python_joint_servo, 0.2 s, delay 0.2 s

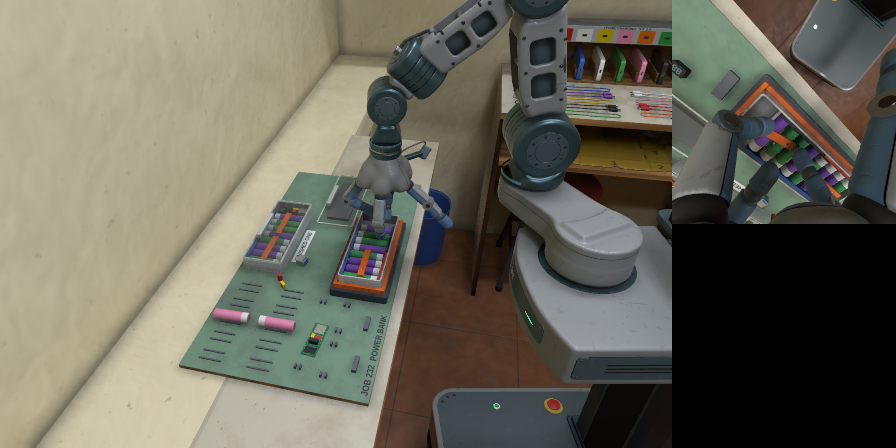R joints 66 -63 5 134 -1 41 -80, 400 -162 68, 0 1 -100, 22 98 1, 38, tips 0 -29 158, 126 0 136, 0 28 157, -20 0 125. Torso joints 562. Base. Camera 458 687 686, 4 -81 -59, -100 -2 -3
arm.servo_j([1.156, -1.100, 0.079, 2.342, -0.019, 0.720, -1.392])
arm.gripper.move(0.038)
arm.move_thumb(0.000, -0.029, 0.158)
arm.move_index(0.126, 0.000, 0.136)
arm.move_middle(0.000, 0.028, 0.157)
arm.move_ring(-0.020, 0.000, 0.125)
torso.move(0.562)
base.move(0.000, 0.000, 0.000)

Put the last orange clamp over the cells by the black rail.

arm.servo_j([1.132, -1.042, 0.035, 2.344, -0.012, 0.758, -1.083])
arm.move_thumb(0.000, -0.028, 0.158)
